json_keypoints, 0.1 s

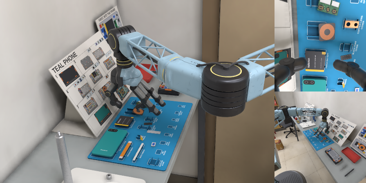R 720 117 58, 0 -1 -100, -100 6 0, 52, tips 0 -39 162, 30 125 157, 0 37 163, -30 121 160. Camera 318 1273 759, 27 -85 -46, -96 -27 -7
{"arm": {"points": [720.2, 118.4, 178.1, 756.6, 114.8, 58.2, 684.3, 118.9, 58.1], "thumb": [0.0, -39.1, 161.5], "index": [30.3, 124.5, 157.0], "middle": [0.0, 36.7, 163.1], "ring": [-30.3, 121.3, 160.0]}}

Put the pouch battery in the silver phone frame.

{"arm": {"points": [732.3, 141.3, 165.1, 769.5, 138.7, 45.4, 696.9, 142.6, 44.8], "thumb": [0.0, -39.6, 161.6], "index": [30.3, 124.4, 157.4], "middle": [0.0, 36.7, 163.2], "ring": [-30.3, 125.8, 155.6]}}
